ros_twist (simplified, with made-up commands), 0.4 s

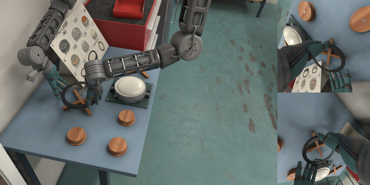R 417 -69 112, -51 69 -51, -10 -64 -77, 41, tips 68 88 87, 33 139 101, 5 149 106, -22 140 103. L 399 -23 111, 16 -85 -50, 54 -35 77, 40, tips 69 -88 86, 33 -138 103, 5 -148 108, -22 -139 103. Base. Camera 826 619 825, -57 -44 -69, -64 77 5

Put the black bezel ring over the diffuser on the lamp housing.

right_twist: {linear: {x: -0.122, y: 0.068, z: 0.074}, angular: {x: 0.00, y: -0.01, z: -0.01}}
right_gripper: {position: 0.040}
right_thumb: {thumb_x: 0.000, thumb_y: 0.000, thumb_z: 0.000}
right_index: {index_x: -0.002, index_y: 0.001, index_z: 0.003}
right_middle: {middle_x: 0.000, middle_y: 0.000, middle_z: 0.000}
right_ring: {ring_x: 0.000, ring_y: 0.000, ring_z: 0.000}
left_twist: {linear: {x: -0.122, y: 0.072, z: 0.075}, angular: {x: 0.01, y: 0.00, z: 0.00}}
left_gripper: {position: 0.041}
left_thumb: {thumb_x: 0.000, thumb_y: 0.000, thumb_z: 0.000}
left_index: {index_x: 0.000, index_y: 0.001, index_z: 0.000}
left_middle: {middle_x: 0.000, middle_y: 0.000, middle_z: 0.000}
left_ring: {ring_x: 0.000, ring_y: 0.000, ring_z: 0.000}
cmd_vel: {linear: {x: 0.000, y: 0.000}, angular: {z: 0.000}}
